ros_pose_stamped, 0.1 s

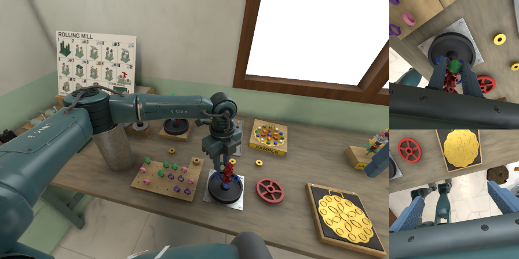R 377 -299 286, 0 0 -100, 0 -100 0, 110. L 459 31 98, -9 -11 -99, 74 -67 1, 26. Base. Head 16 41. Camera 110 23 546, 72 20 -66, 27 -96 0
right_pose: {position: {x: 0.3768, y: -0.2990, z: 0.2862}, orientation: {x: 1.000, y: -0.001, z: 0.000, w: 0.000}}
right_gripper: {position: 0.1100}
left_pose: {position: {x: 0.4589, y: 0.0311, z: 0.0982}, orientation: {x: 0.912, y: 0.403, z: -0.063, w: 0.033}}
left_gripper: {position: 0.0260}
base: {forward: 0.0000, left: 0.0000, turn_left: 0.000}
head: {pan: 0.276, tilt: 0.721}

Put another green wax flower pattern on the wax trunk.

left_pose: {position: {x: 0.4649, y: 0.0393, z: 0.1157}, orientation: {x: 0.916, y: 0.395, z: -0.066, w: 0.033}}
